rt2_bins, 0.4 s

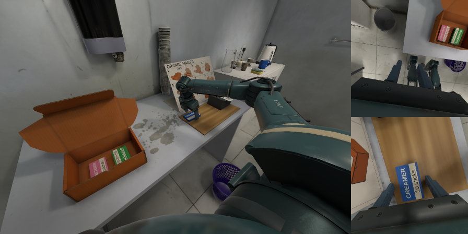R 503 -454 32, 0 -34 -94, -100 -1 0, 81. L 277 251 282, 17 0 -99, 0 -100 0, 40. Base. Head -35 37. Camera 100 -50 438, 65 -46 -61, -58 -82 0

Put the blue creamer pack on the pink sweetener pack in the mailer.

0 128 128 126 128 128 128 78 128 128 128 128 128 128 162 128 128 128 128 128
